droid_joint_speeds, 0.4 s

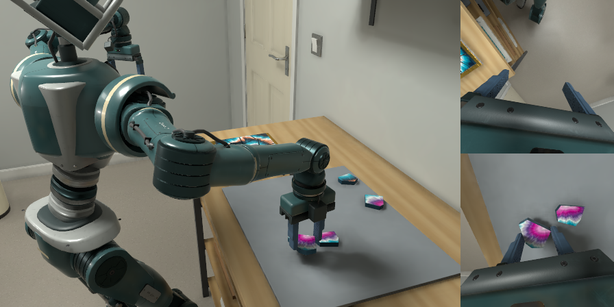R joints 77 121 -94 114 -90 73 -72, 197 -559 57, 0 0 -100, 91 -41 0, 54. L joints 113 63 -87 121 -69 105 -106, 353 254 258, 0 0 -100, -23 97 0, 110. Torso joints 405. Base. Camera -420 -891 619, 67 59 -45, 65 -76 -4

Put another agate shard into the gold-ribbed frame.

[-0.08, -0.59, 0.30, 0.36, -0.10, 0.22, 1.62, 0.54, 0.00, 0.00, 0.00, 0.00, 0.00, 0.00, 0.00, 0.00, 0.000, 0.000, 0.000, 0.000]
